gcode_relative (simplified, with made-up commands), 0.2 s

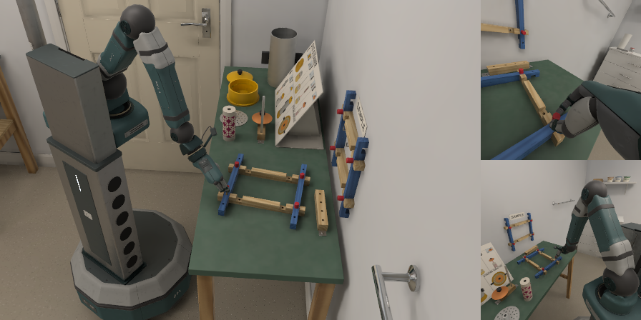R 75 -500 66, 39 -26 -88, -56 -83 0, 4, tips 15 33 124, 16 60 125, 6 44 67. Base. Camera -767 -1140 1095, 62 43 -65, 59 -81 2

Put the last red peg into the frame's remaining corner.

G91 G1 X0.3 Y0.4 Z-11.4 A0.0 B0.0 C0.0 S0.0
